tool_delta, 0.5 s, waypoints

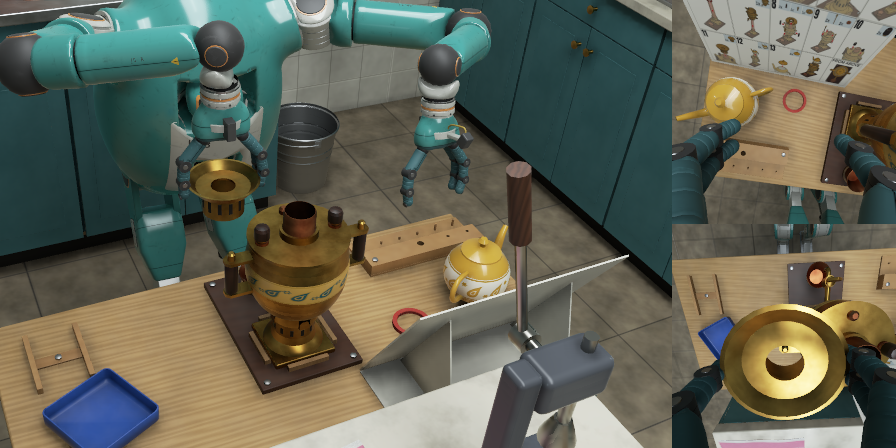R -125 784 1133, 1 100 -1, 89 -1 45, 106, tips 0 -63 145, 12 59 147, -12 59 147. L 244 889 1297, 8 98 -21, -83 -5 -56, 97, tips 0 61 146, 12 -52 147, -12 -54 147. Base. Camera 1163, 4 60 80, 100 -7 0

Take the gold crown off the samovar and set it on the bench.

R519419589501501499485t500530501i500475501m500477502 L504544488510491459466t500484500i500518500m500522500 B500500500
